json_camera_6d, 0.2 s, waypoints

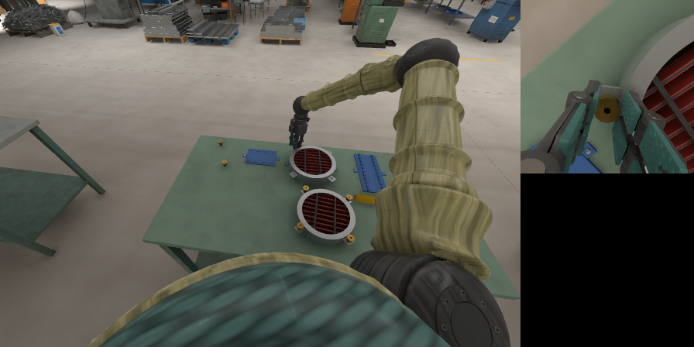R 196 -166 1071, 0 65 76, 46 67 -58, 24. Base. Camera 777, 0 -65 -76
{"arm": {"position": [0.196, -0.166, 1.071], "rotation": [0.888, -0.351, 0.296, 0.459, 0.673, -0.580], "gripper": 0.024}, "base": [0.000, 0.000, 0.000]}

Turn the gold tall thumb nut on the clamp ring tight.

{"arm": {"position": [0.196, -0.165, 1.072], "rotation": [0.999, -0.033, 0.012, 0.033, 0.756, -0.654], "gripper": 0.000}, "base": [0.000, 0.000, 0.000]}
